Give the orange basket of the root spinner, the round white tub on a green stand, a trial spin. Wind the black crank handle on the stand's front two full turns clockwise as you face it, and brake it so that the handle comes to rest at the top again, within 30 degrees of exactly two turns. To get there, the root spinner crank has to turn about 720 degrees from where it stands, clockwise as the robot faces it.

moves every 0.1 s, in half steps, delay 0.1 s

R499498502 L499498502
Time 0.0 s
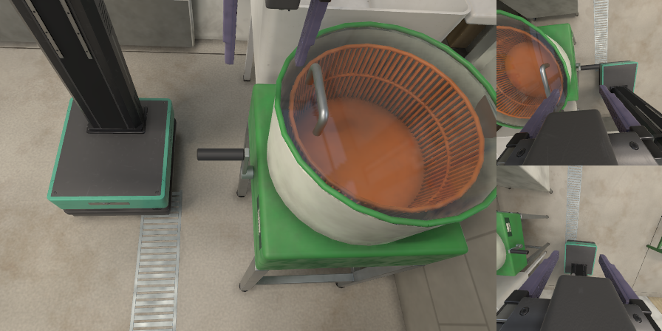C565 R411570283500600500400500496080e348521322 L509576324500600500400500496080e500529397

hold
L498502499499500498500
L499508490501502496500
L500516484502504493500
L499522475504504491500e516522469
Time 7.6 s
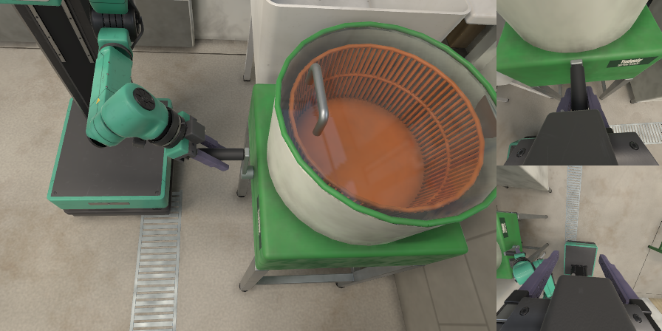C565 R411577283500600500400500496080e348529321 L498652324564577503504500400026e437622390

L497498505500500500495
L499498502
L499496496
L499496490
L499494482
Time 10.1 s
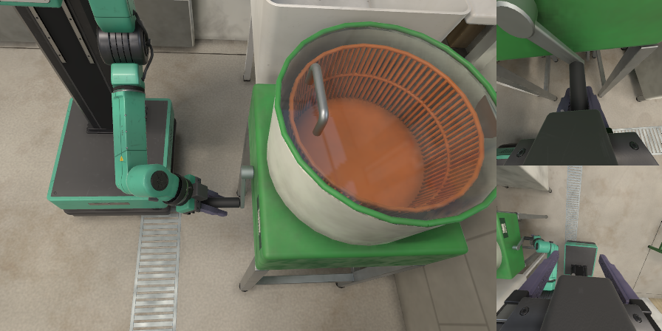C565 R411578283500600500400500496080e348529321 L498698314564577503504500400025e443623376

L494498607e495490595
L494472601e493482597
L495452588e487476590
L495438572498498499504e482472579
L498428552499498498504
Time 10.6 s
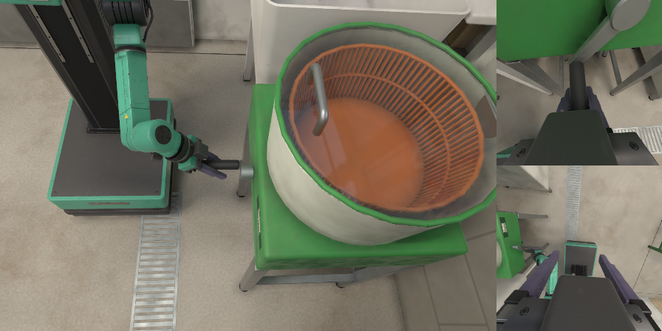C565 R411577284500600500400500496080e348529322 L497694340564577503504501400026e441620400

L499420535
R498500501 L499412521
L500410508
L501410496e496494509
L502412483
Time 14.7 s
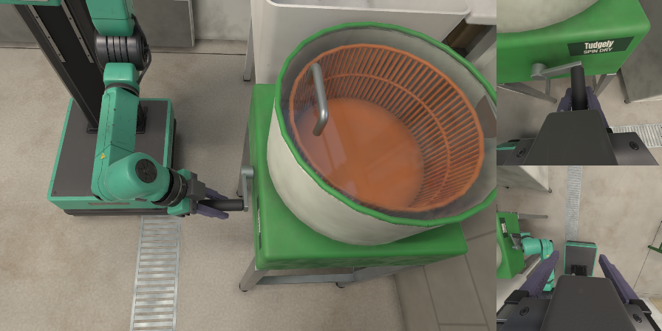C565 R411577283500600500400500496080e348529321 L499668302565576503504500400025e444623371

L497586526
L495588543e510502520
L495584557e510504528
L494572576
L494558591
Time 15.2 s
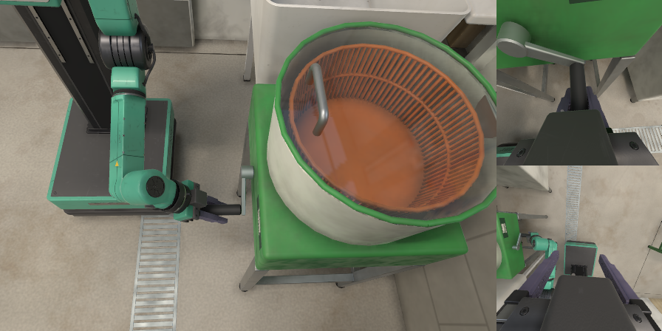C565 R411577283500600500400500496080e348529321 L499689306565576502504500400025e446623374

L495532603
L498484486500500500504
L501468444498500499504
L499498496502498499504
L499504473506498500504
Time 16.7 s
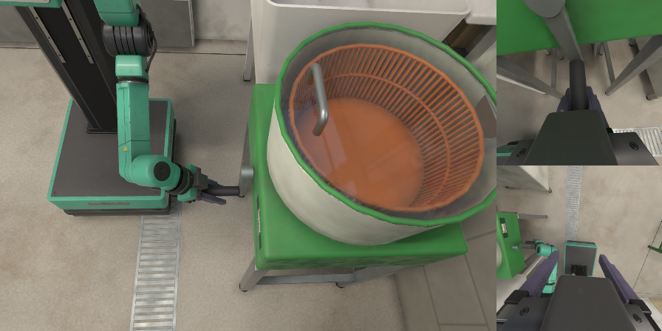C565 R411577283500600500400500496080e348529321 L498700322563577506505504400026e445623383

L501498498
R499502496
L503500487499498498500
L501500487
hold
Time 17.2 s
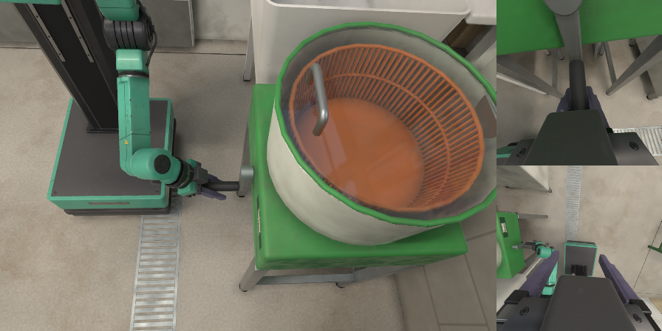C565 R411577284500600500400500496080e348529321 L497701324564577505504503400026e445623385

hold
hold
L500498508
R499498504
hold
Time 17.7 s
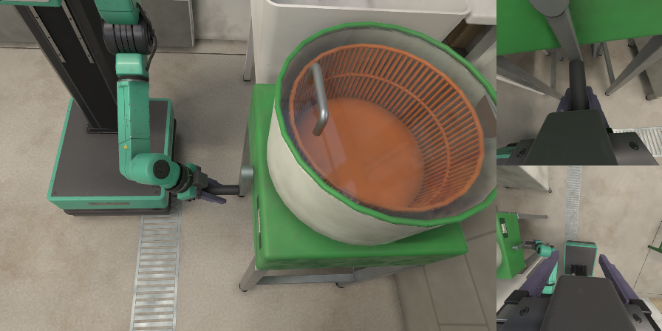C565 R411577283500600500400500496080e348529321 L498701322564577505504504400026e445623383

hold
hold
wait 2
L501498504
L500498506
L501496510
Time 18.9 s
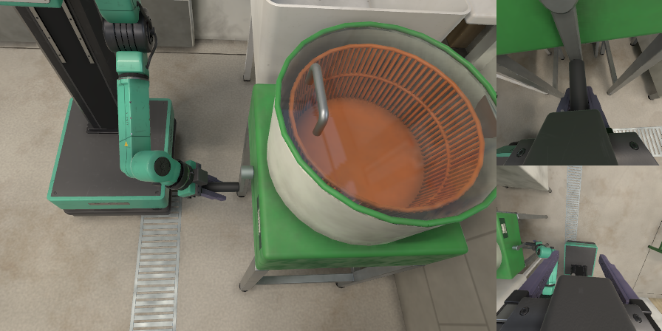C565 R411578283500600501400500496080e348529321 L497701325563577507505505400026e444623385

L500484539495498497500
L499482542
L499478544
L499474544
L499468544498498499504
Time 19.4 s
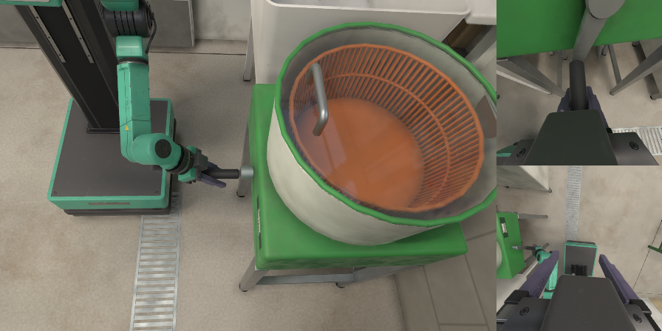C565 R411577283500600500400500496080e348529321 L497698334563577505504503400024e443621395

L499462544497500497504
L499454544497498497504
L499448544e495478551
L500438539495498497500
L501430535
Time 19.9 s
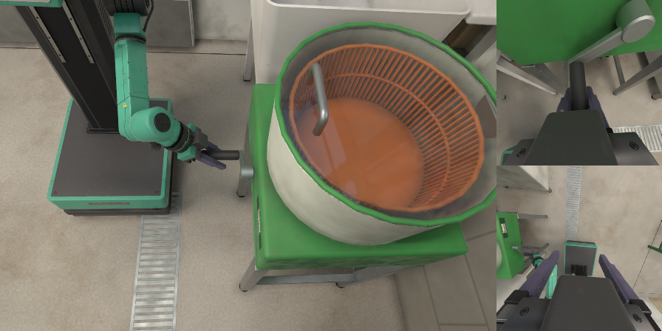C565 R411578283500600500400500496080e348529321 L497689343563577504504502400025e441617407

L501424527497498497504
L503420518
L502420508497498497504
L502422499497498497500e500496506
L502428493e505504495
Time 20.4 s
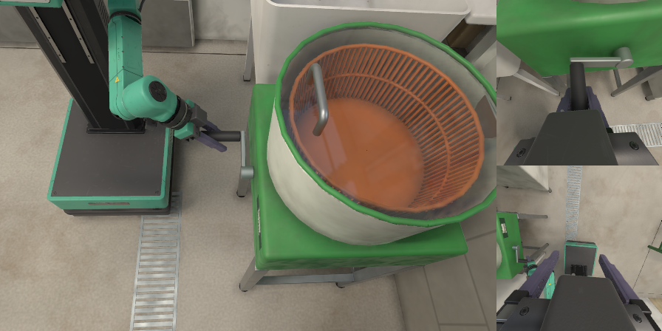C565 R411578283500600501400500496080e348529321 L496671346563577503504500400025e438613414

L503436489499498496504e505510482
L504442484497498497504
L495510520498500501500
L495528535
L500498506498500501504
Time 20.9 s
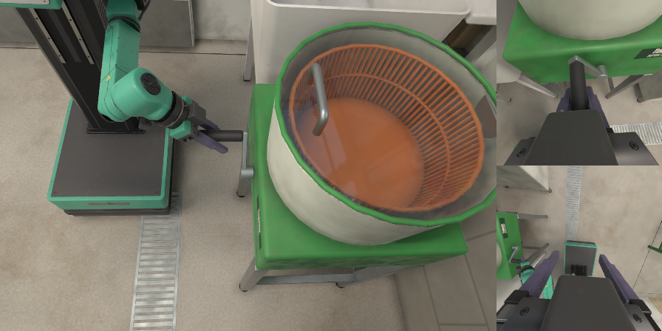C565 R411578282500600501400500496080e347528321 L497660338564577502504499400026e439616409

L499498511499500498504
hold
L500496506
R498500499 L501492502500500500504
R496500501 L499490498
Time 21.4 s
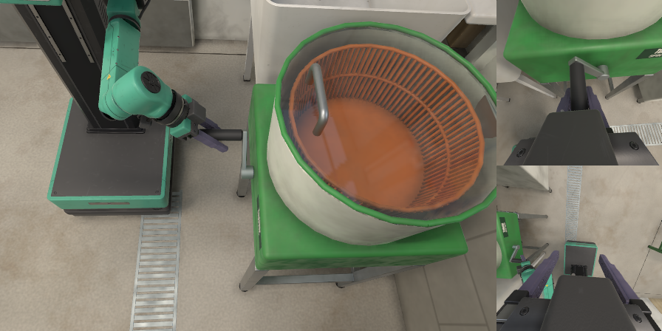C565 R411577284500600500400500496080e348529321 L497660339565576501504498400026e439616409

R496498501
hold
R499498502 L501494502
hold
L499498504
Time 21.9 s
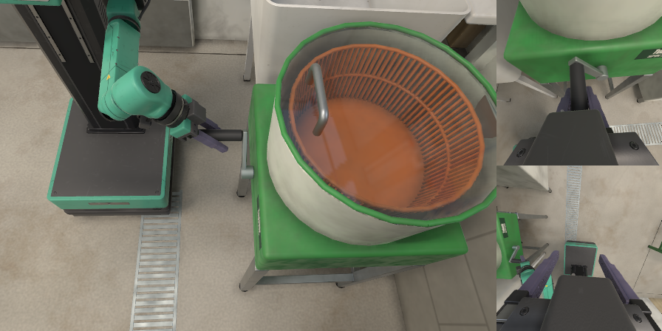C565 R411577283500600500400500496080e348529321 L497659339564577502504499400026e440616408

hold
L499496502
R499498502 L500494500
L499492498
L500488494
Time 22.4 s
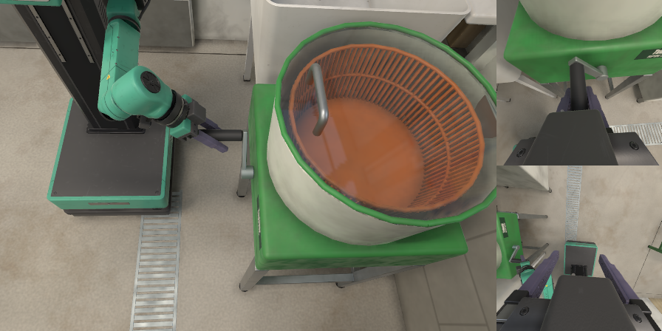C565 R411577283500600500400500496080e348529321 L497659339564577501504499400026e439616408

L501484487
L500480484
L500478477
L501478475
L500480471
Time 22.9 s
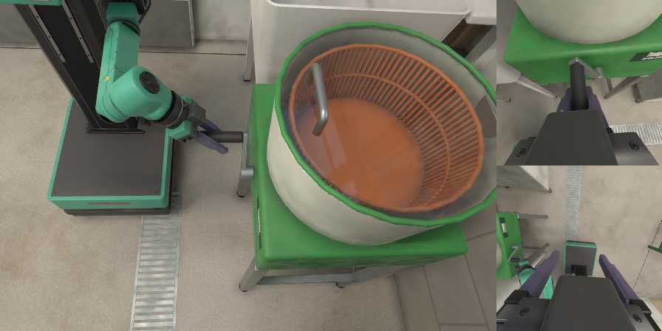C565 R411577283500600500400500496080e348529321 L497657336564577502504499400025e440618405

L502484468
L502488468500498500504
L500492471
L501494475498500501504
L502496477
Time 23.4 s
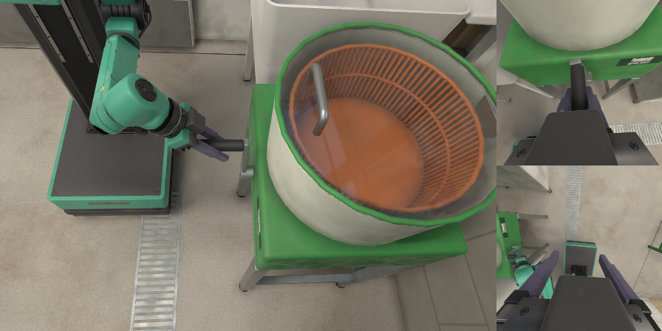C565 R411577283500600500400500496080e348529321 L497653329564577503504500400025e441621396

L502498483498498499504
L501498487
L500498494
L501498498
L500498500
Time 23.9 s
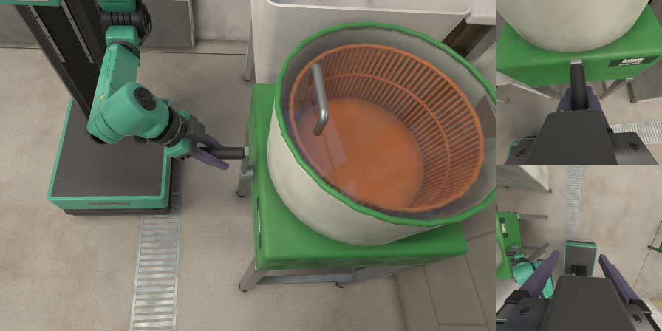C565 R411577283500600500400500496080e348529321 L498653325564577502504500400026e442622392

hold
hold
hold
L501498502499498498526
hold
hold
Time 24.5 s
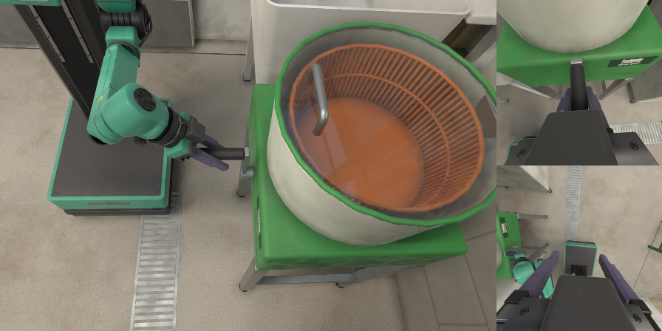C565 R411577283500600500400500496080e348529321 L498653325564577502504500400030e442622392

hold
L488496501500500500528
L473494501
L450490499e486498504
L427486499
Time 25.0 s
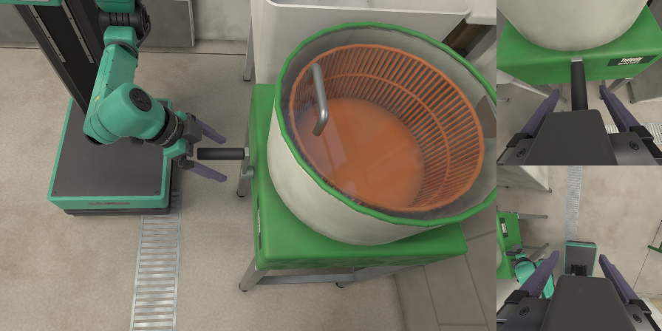C565 R411577283500600500400500496080e348529321 L496652325565576503505500400080e441622392

L413484499
L408482498
L420484497
L441488497e486500493
L465494499e503502495
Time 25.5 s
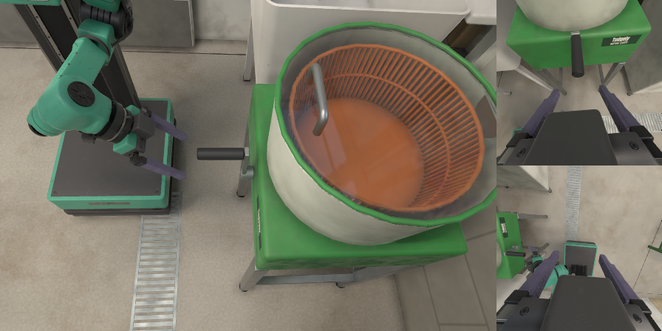C565 R411577283500600500400500496080e348529321 L476649324565576502505499400080e432621392

L486498502e505502496
hold
hold
hold
hold
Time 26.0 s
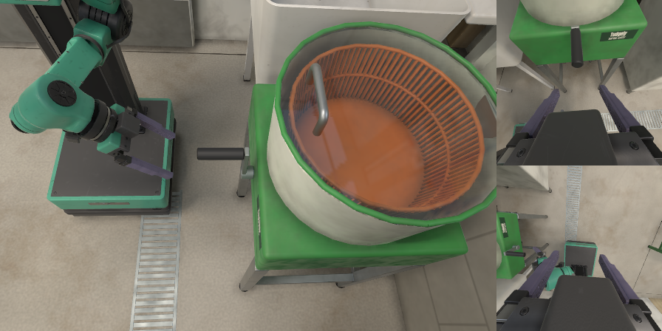C565 R411577283500600500400500496080e348529321 L470648323565576503505500400080e432621392

hold
hold
hold
hold
hold
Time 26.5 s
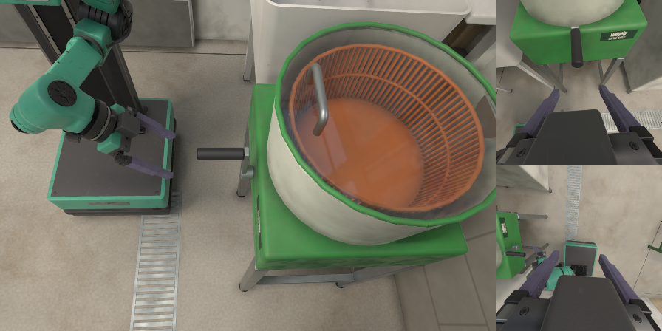C565 R411577283500600500400500496080e348529321 L470648323564576503505500400080e432621392

done
